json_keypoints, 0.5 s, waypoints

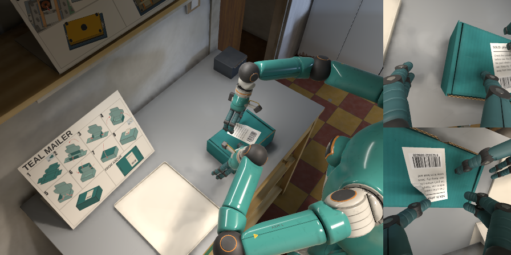R 521 68 960, -4 30 -95, -15 94 30, 60, tips 0 -39 138, 12 39 140, -12 38 140. L 460 179 910, 50 -17 -85, 1 -98 20, 126, tips 0 75 145, 12 -73 147, -12 -73 147. Base. Camera 120 775 2008, 40 -46 -80, -76 -64 -1
{"right": {"points": [525.7, 31.9, 1074.5, 527.2, 29.9, 948.0, 515.5, 105.4, 972.1], "thumb": [0.0, -38.8, 138.2], "index": [11.5, 38.7, 140.2], "middle": [-11.5, 38.3, 140.4]}, "left": {"points": [400.1, 198.8, 1011.8, 460.9, 107.1, 924.4, 459.2, 250.3, 895.2], "thumb": [0.0, 74.7, 145.0], "index": [11.5, -73.3, 146.6], "middle": [-11.5, -73.2, 146.7]}, "base": [0.0, 0.0, 0.000]}

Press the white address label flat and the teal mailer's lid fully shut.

{"right": {"points": [531.1, 8.4, 1067.8, 527.7, 30.3, 942.9, 516.9, 101.3, 982.7], "thumb": [0.0, -40.8, 139.1], "index": [11.5, 38.6, 140.2], "middle": [-11.5, 38.2, 140.4]}, "left": {"points": [400.3, 195.1, 1005.9, 459.5, 106.2, 914.6, 458.3, 250.3, 890.4], "thumb": [0.0, 70.8, 146.9], "index": [11.5, -73.3, 146.2]}, "base": [0.0, -0.1, 0.000]}
